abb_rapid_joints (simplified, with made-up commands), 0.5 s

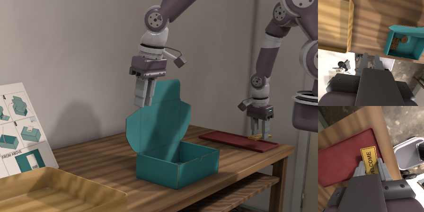R joints 23 53 19 91 -29 18 112, 423 -375 58, -4 -14 -99, -96 28 0, 40. L joints 24 25 18 91 7 39 -33, 478 358 271, 15 -2 -99, -6 -100 1, 20. Torso joints 775. Base. Camera -266 1416 503, 54 -82 -18, -83 -55 5
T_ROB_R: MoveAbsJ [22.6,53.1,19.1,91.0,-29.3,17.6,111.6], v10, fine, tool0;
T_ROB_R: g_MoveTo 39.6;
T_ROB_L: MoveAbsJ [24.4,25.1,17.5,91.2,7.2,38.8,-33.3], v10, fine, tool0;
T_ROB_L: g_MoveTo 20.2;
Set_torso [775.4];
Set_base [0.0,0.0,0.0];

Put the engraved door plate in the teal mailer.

T_ROB_R: MoveAbsJ [4.7,44.6,16.8,102.5,-22.5,14.0,84.8], v300, fine, tool0;
T_ROB_R: g_MoveTo 29.6;
T_ROB_L: MoveAbsJ [24.4,25.1,17.5,91.3,7.3,38.7,-33.3], v10, fine, tool0;
Set_base [0.0,-0.1,0.0];
